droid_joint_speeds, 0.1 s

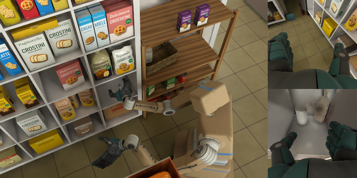R joints 56 1 80 -55 -90 142, 771 -307 161, 49 -75 -43, -81 -58 8, 113, tips 0 -71 180, 43 68 183, 14 68 183, -14 68 183, -43 68 183. L joints 51 19 108 0 -90 113, 772 261 224, 82 14 -56, 18 -98 1, 156, tips 0 97 180, 43 -93 183, 14 -93 183, -14 -93 183, -43 -93 183. Torso joints 183. Camera 379 852 1925, 12 -55 -83, -99 -17 -4

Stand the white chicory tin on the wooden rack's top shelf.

[0.12, 0.42, -0.41, 0.54, 0.63, 0.16, 0.27, 0.000, 0.000, 0.000, 0.000, 0.000, 0.000, 0.000, 0.000, 0.000, 0.000, 0.000, 0.000, 0.000, 0.000, 0.000, 0.00, 0.00, 0.00, 0.00, 0.00, 0.00, 0.00, 0.000, 0.000, 0.000, 0.000, 0.000, 0.000, 0.000, 0.000, 0.000, 0.000, 0.000, 0.000, 0.000, 0.000, 0.000, 0.000]
